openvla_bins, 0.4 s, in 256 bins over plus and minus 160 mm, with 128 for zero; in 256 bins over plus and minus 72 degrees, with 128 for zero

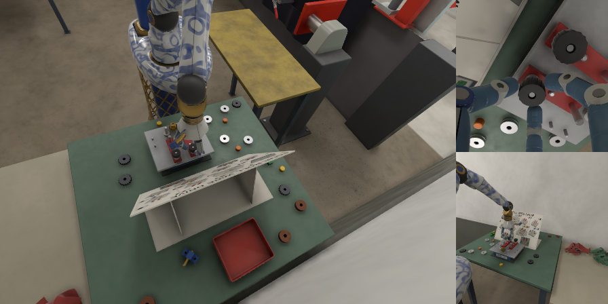R -118 -20 734, -12 52 85, -50 -77 40, 33, tips 0 -25 145, 24 9 147, -17 14 146. Base. Camera 725, 12 -51 -85

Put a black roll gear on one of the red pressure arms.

130 117 111 128 128 128 88 128 121 129 133 133 128 121 131 129 128 128 128
